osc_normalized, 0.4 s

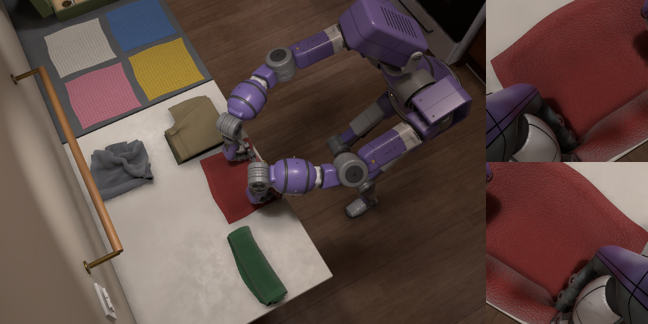R 585 -88 835, -68 4 -74, 74 0 -68, 1, tips 18 34 126, 23 51 126, 4 49 124, -12 45 120. L 585 69 834, -68 -3 -74, -74 1 68, 5, tips 15 -31 126, 22 -51 126, 4 -52 124, -12 -45 120. Base. Camera 961 620 2415, -20 -39 -90, -89 46 0

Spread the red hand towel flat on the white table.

[0.068, -0.006, -0.007, -0.003, 0.041, 0.000, 0.99, 0.000, 0.000, 0.000, 0.000, 0.000, 0.000, 0.000, 0.000, 0.000, 0.000, 0.000, 0.000, 0.068, -0.007, -0.006, 0.000, 0.031, 0.012, 1.00, 0.000, 0.000, 0.000, 0.000, 0.000, 0.000, 0.000, 0.000, 0.000, 0.000, 0.000, 0.000, 0.000, 0.000, 0.000]
